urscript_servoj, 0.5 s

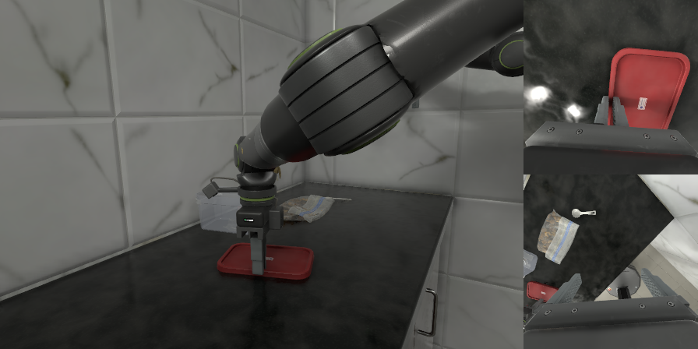R joints 80 -19 42 7 -116 37, 609 111 319, 0 0 -100, 0 -100 0, 110. L joints -15 60 91 61 -75 62, 311 575 19, 0 0 -100, 90 -43 0, 8. Torso joints 821. Camera -243 670 290, 97 -18 -17, -19 -98 -3
servoj([1.4025, -0.3360, 0.7417, 0.1307, -2.0304, 0.6404]) # right
rq_move(0) # right
servoj([-0.2661, 1.0555, 1.5823, 1.0570, -1.3166, 1.0752]) # left
rq_move(237) # left
set_torso([0.821])

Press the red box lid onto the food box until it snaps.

servoj([1.4043, -0.3359, 0.7378, 0.1315, -2.0282, 0.6408]) # right
servoj([-0.2605, 1.0517, 1.5725, 1.0620, -1.3155, 1.0662]) # left
rq_move(245) # left
